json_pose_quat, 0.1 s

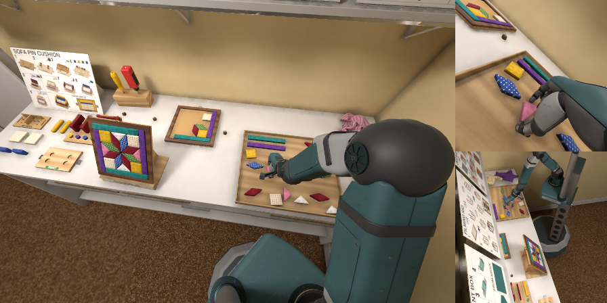R 378 352 21, -4 4 -100, 75 67 0, 33, tips 15 14 125, 15 80 125, 7 44 74. Base. Head 46 58. Camera -12 223 754, 37 38 -85, 72 -69 0
{"arm": {"position": [0.378, 0.352, 0.021], "rotation": [0.024, -0.408, -0.912, -0.011], "gripper": 0.033, "thumb": [0.015, 0.014, 0.125], "index": [0.015, 0.080, 0.125], "middle": [0.007, 0.044, 0.074]}, "base": [0.000, 0.000, 0.000], "head": [0.804, 1.011]}

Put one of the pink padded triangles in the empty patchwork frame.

{"arm": {"position": [0.379, 0.352, 0.020], "rotation": [-0.003, -0.372, -0.928, 0.000], "gripper": 0.029, "thumb": [0.015, 0.016, 0.124], "index": [0.015, 0.077, 0.125]}}
